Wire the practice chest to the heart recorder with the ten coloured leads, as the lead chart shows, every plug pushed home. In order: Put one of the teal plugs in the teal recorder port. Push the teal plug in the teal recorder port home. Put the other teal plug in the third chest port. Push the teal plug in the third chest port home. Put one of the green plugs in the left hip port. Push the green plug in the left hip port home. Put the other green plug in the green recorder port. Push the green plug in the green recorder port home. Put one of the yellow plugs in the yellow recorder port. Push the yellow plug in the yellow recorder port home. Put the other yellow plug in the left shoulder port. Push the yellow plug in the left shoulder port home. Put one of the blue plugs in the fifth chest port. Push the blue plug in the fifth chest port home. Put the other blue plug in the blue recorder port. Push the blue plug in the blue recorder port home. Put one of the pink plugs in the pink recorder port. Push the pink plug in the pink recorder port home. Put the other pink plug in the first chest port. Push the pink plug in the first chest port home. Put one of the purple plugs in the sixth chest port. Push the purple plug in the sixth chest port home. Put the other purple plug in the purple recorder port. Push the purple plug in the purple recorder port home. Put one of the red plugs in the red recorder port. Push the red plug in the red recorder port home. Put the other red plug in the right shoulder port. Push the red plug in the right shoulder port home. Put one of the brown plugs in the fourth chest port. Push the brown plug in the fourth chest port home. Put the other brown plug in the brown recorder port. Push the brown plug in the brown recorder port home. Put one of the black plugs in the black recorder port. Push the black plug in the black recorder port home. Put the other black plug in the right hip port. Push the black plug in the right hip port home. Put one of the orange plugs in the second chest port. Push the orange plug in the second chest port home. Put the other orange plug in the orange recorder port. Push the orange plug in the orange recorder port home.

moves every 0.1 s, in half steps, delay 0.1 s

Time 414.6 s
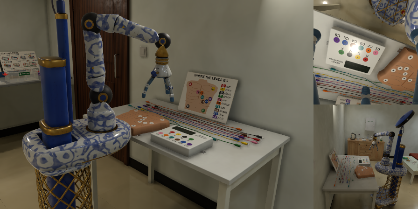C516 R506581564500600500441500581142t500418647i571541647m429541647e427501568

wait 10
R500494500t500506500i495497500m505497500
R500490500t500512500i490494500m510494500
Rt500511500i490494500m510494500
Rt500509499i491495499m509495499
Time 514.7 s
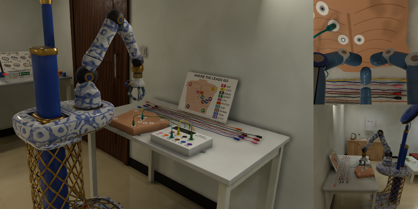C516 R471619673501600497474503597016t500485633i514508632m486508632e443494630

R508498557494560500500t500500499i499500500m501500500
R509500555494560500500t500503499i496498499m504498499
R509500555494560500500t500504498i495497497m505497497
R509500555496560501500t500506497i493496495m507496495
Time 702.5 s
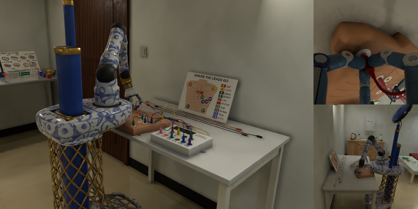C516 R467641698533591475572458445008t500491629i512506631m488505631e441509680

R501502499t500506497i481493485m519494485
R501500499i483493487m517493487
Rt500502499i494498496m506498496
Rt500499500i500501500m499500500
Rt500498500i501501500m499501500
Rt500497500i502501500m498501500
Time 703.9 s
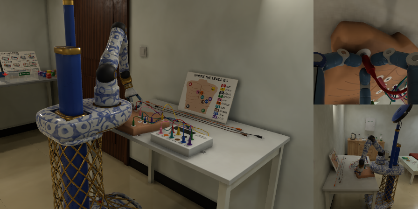C516 R467641698532592476573460444017t500484631i515508632m485508632e442509680

R504496496521500530500m500501500
R504498496522500531500
R504498496524500533500t500499500
R504496496524500530500
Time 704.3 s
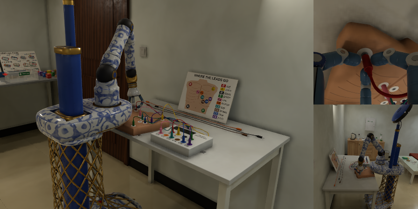C516 R467640698514598489578482440018t500483632i515508632m485509632e453504672

R504498499515500518500
hold
R500500500
Rt500503500i498499500m502499500
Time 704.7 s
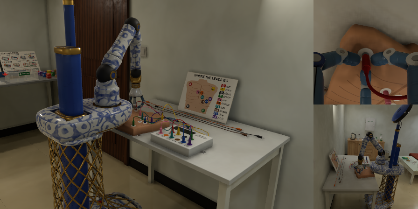C516 R467640698501600500580500440019t500482632i515509632m485509632e463503664

Rt500505500i496498500m504498500
hold
Rt500504500i496498500m504498500
Rt500499500i498499500m504497500
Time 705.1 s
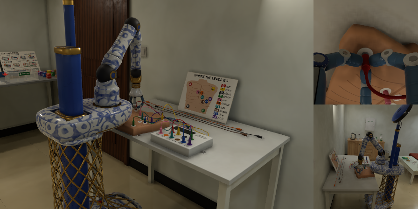C516 R467640698500600500580500439012t500486632i512507632m488507632e463503664

Ri501500500m504497500
Rt500503498i496497497m503498497
Rt500511494i488493491m510494491
Rt500514491i483490486m514492487
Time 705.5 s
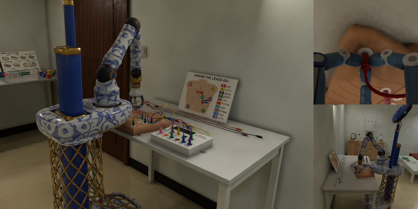C516 R467640698500600500580500439010t500486632i512507633m491505633e463503664

Ri485491487
R499500499i485490487
R499504499
R500508500
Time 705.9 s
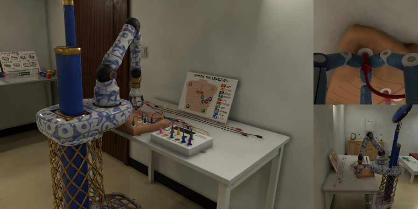C516 R467640698500600500580500440007t500488632i511507632m491506631e463503664

R500512500t500513491i483489485m515490486
R500514500t500514489i481488483m517489484
R499518499t500516488i479487481m519488482
R500518497
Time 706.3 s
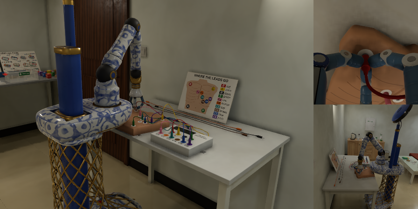C516 R467641698501600501580500440007t500488631i511507631m491506631e463503665

R500514500
hold
hold
Rt500512492i483490487m515491487
R500508500t500504497i494496496m506496496
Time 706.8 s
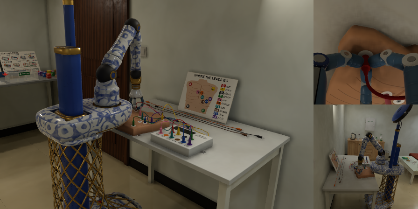C516 R467642698501600501580500440007t500488631i511507631m491506631e463504666

R499504499t500499500i500500501m500500501
Rt500499500i501501500m499501500
R500504500t500498500i502501500m498501500
R500502500t500498500i502501500m497501500
Rt500494500i505502500m494503500
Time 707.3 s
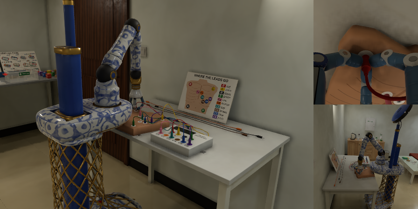C516 R467642698500600500580500440011t500486631i512508632m490507631e463504666

Rt500494501m494503501
Rt500496501
R500496500i502501501m497501501
R500474500e509486475
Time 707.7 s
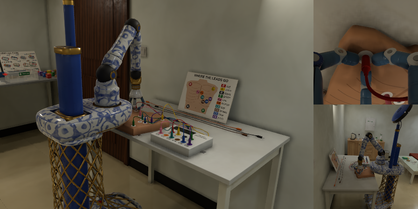C516 R467642698500600500580500439022t500480632i516509632m485509632e463504666

R499450501501500501500e505472453
R496426507504502507500
R491414523507504513500
R510426552511504517500
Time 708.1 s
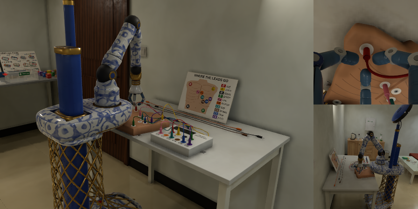C516 R466632698499600502579502439023t500480632i517510633m483510632e464499657

R529448581514504520500
R545470596515504521500
R552486598517506520500e573548512
R554500598517506517500e575562519
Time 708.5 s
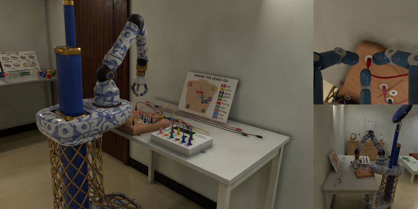C516 R471620714486598511576518438023t500480632i517510633m483510632e471499651

R554512598517506517500
R550530597518506519500
R546546592518506519500
R542560585518506519500
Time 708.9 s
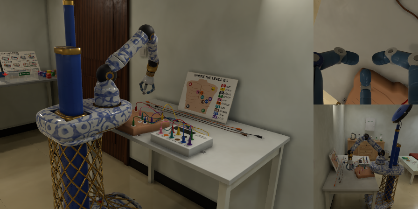C516 R481622736474594523570535438023t500480632i517510633m483510632e486515657

R538568581518506516500
R531566571517506514500
R524560561514506511500
R519548548513504507500
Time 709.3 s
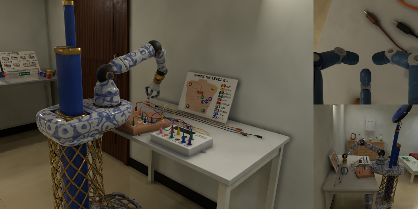C516 R489634753463586534562551440023t500480632i517510633m483510632e497537665

R515536533510504504500
R508520517506502503500
hold
hold
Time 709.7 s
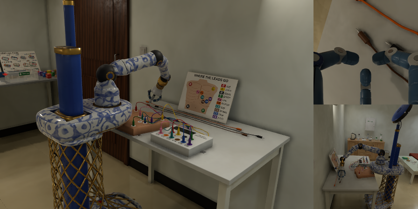C516 R492642761459582540558557442023t500480632i517510633m483510632e499549668

hold
R489512514500508500500
R476524532500514500500e490516518
R467532544501518499500
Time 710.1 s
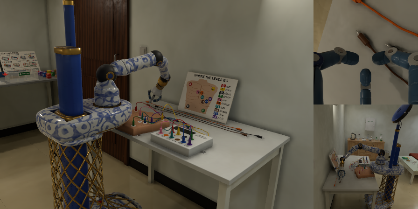C516 R492643762460582541557557441023t500480632i517510633m483510632e498550669

R469534545503520500500
R476532530501516501500
R489526514
R499522504
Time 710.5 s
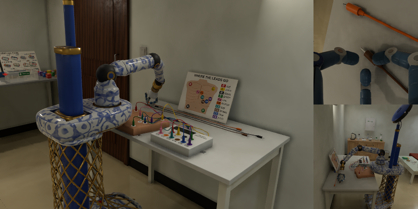C516 R485650771465582546548558434023t500480632i517510633m483510632e495554675

R500518500500502497500
R500510500
R499504499500500500500
R500504500m499502501
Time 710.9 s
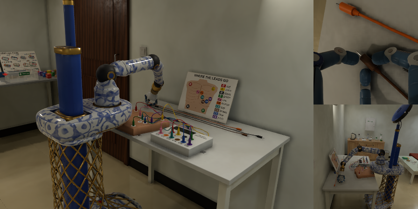C516 R485653771467582547548557434023t500480632i517509632m483509632e494556676

hold
Rt500503500i498500500m502500501
R500504500t500505500i496499500m504499501
R501506499500502500500t500505500i496498500
